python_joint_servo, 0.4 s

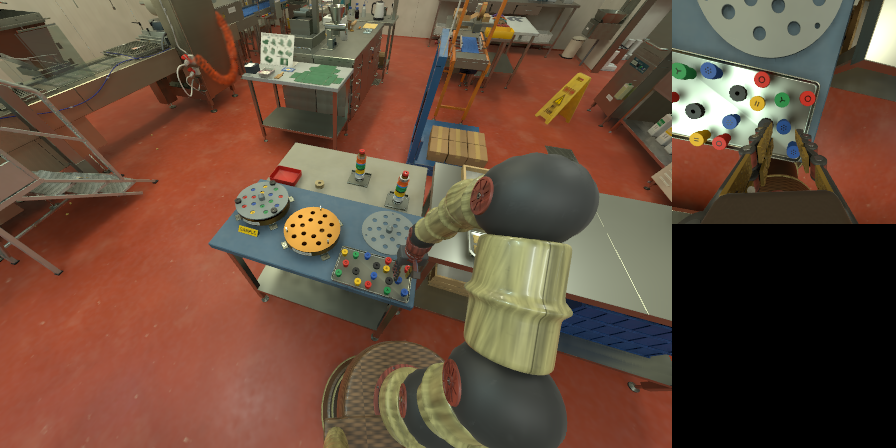R joints 12 5 36 114 0 24 -7, 436 -84 934, 1 0 -100, -8 -100 0, 36. Torso joints 277. Camera 51 189 1761, 62 -2 -79, -2 -100 0
arm.servo_j([0.208, 0.085, 0.634, 1.992, 0.005, 0.417, -0.131])
arm.gripper.move(0.036)
torso.move(0.277)

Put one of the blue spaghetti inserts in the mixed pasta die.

arm.servo_j([0.207, 0.125, 0.659, 1.973, 0.006, 0.372, -0.130])
